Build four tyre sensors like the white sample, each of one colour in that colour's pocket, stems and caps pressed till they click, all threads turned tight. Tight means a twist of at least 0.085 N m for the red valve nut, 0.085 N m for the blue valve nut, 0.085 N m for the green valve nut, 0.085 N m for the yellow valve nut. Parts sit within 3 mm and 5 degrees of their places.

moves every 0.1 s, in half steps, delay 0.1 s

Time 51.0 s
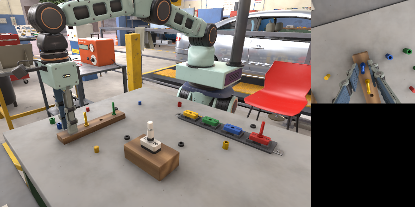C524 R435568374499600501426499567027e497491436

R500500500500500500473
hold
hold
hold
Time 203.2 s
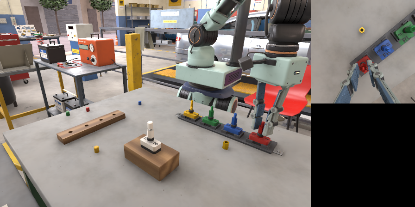C524 R569563365499600500462500592024e587456442

R500498500500384500500e470484500
R500498500500384500500
R500500500500386500500
R499500498500386500500
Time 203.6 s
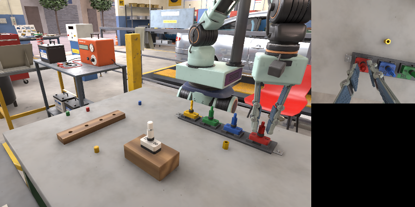C524 R569563365499600500404499529024e579453442

R500500500502386499500e472492499
R501500502502386499500
R501500502500386500500
R500500500500386500500
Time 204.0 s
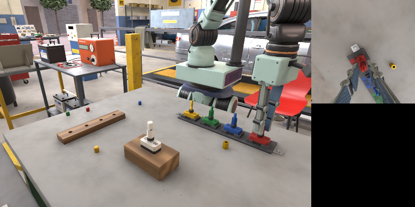C524 R569563365499600500423499437024e572451441

R500500500500386500500
R499500498500386500500e473498498
R500498500500384500500
R500500500502384499500
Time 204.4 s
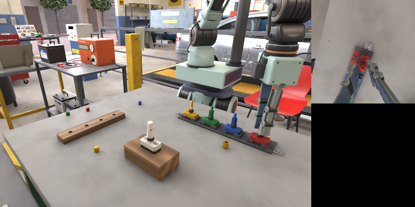C524 R568563365499600500498500400024e565450441

R500500500502384499500
R500500500500388500500
R500500500500386500500e474500499
R500500500500412500500
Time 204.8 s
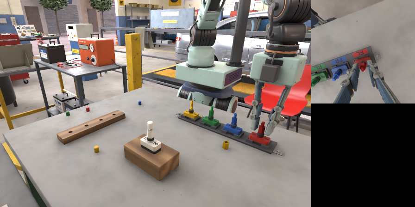C524 R568563365499600500576501435024e558450440

R500500500500458500500
hold
R500500500
hold
R500500500500500500476
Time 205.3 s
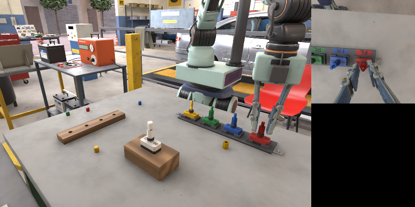C524 R568563365499600500592501460024e556450440

hold
hold
hold
hold
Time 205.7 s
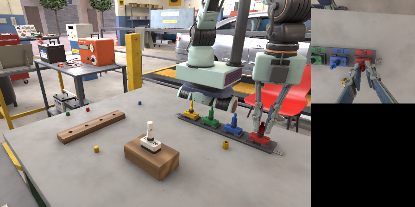C524 R568563365499600500592501460013e556450440

hold
R500500500500526500500
R500502500499572498500
R500502500500604500500
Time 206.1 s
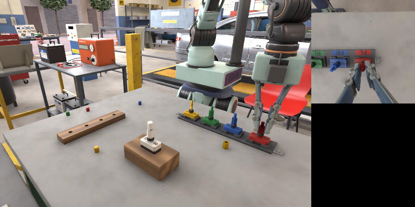C524 R568563365499600500588501453013e556450440

R500502500500614500500
R502502499500616500500e538500504
R500502500500614500500
R500502500500616500500
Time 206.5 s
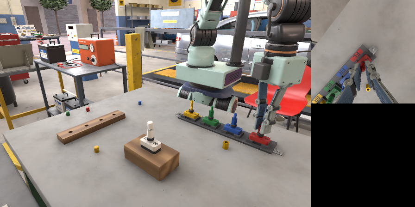C524 R568563365500600500514500401013e562449441

R500502500500614500500
R500502500500614500500
R500502500500616500500e538506504
R500502500498616501500
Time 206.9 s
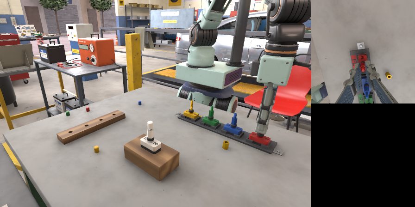C524 R568563365500600500442500418013e568450441

R499502498500616503500
R499502498501614502500
R499502498500616500500
R500502500498616501500
